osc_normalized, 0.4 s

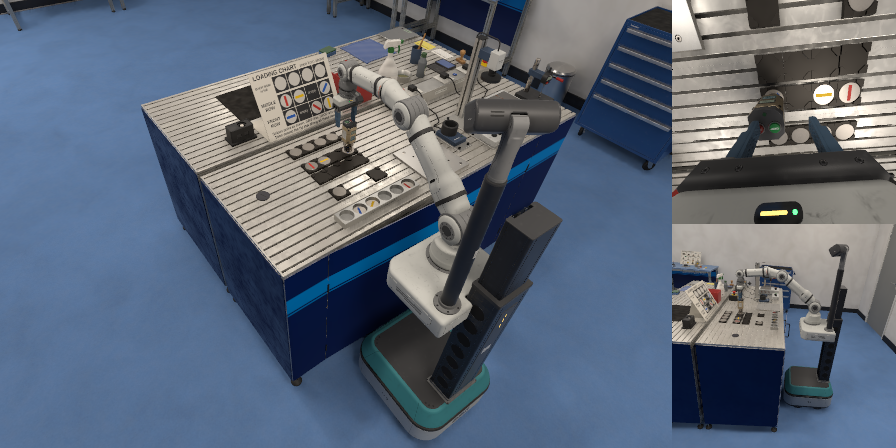R 752 -40 1073, 0 0 -100, -3 100 0, 70. Base. Camera -477 921 2071, 55 -42 -72, -58 -82 3

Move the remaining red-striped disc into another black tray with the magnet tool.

[0.006, -0.152, 0.015, 0.000, 0.000, 0.000, -0.27, 0.000, 0.000, 0.000]
